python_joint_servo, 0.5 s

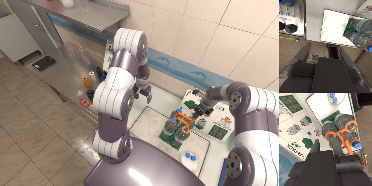R joints -16 41 26 77 1 36 125, 499 -64 346, 0 1 -100, -94 34 0, 42. L joints 15 26 23 108 1 22 -16, 401 279 378, 1 0 -100, -1 -100 0, 94. Torso joints 995. Base. Camera 5 41 1062, 49 32 -81, 55 -84 0
right.servo_j([-0.274, 0.718, 0.451, 1.341, 0.009, 0.624, 2.184])
right.gripper.move(0.042)
left.servo_j([0.260, 0.453, 0.404, 1.892, 0.010, 0.382, -0.284])
left.gripper.move(0.094)
torso.move(0.995)
base.move(0.000, 0.000, 0.000)

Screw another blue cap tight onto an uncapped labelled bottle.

right.servo_j([-0.103, 0.522, 0.670, 1.668, -0.011, 0.283, 1.101])
left.servo_j([0.260, 0.454, 0.404, 1.891, 0.009, 0.382, -0.282])
